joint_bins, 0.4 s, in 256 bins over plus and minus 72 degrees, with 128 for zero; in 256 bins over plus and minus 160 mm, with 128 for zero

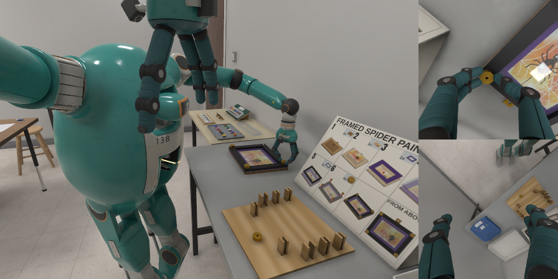R joints 95 80 -47 107 115 -115 -33, 370 -286 1195, 0 0 -100, 0 100 0, 126, tips 0 -75 146, 12 74 147, -12 74 147. L joints 47 75 -54 91 -98 73 -167, 439 419 806, 1 -2 -100, -97 22 -2, 18, tips 0 18 145, 12 -17 147, -12 -19 146. Torso joints 485. Base. Camera 529 -545 1264, -39 84 -37, 91 42 -1

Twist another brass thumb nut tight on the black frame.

128 128 128 128 128 128 128 255 128 128 128 128 128 128 128 128 128 128 128 129 129 127 128 146 53 128 132 128 128 124 128 128 124 128 128 128 128 128
